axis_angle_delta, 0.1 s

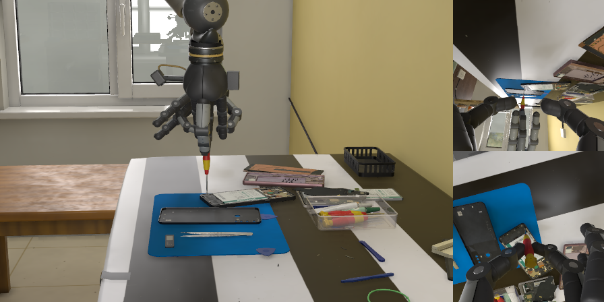R 337 90 801, 0 9 -100, 15 99 8, 5, tips 0 -12 144, 23 78 145, 0 11 146, -23 78 145. L 348 263 786, 0 -71 -70, 100 0 0, 29, tips 0 25 129, 23 -102 129, 0 -22 131, -23 -103 129. Base. Camera 307 -1061 1051, 6 97 -22, 100 -6 0

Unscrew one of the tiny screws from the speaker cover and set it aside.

right position: 0.0 -0.1 -0.3; rotation: 0.00 -0.01 -1.00 26.2; gripper: 0.0; thumb: 0.0 1.9 -0.9; index: 0.0 0.0 -0.1; middle: 0.0 -2.8 -1.6; ring: 0.0 0.0 0.0
left position: 0.0 0.0 0.0; rotation: 0.97 0.26 -0.03 0.1; gripper: 2.9; thumb: 0.0 0.1 0.0; index: 0.0 0.0 0.0; middle: 0.0 0.0 0.0; ring: 0.0 0.1 0.1
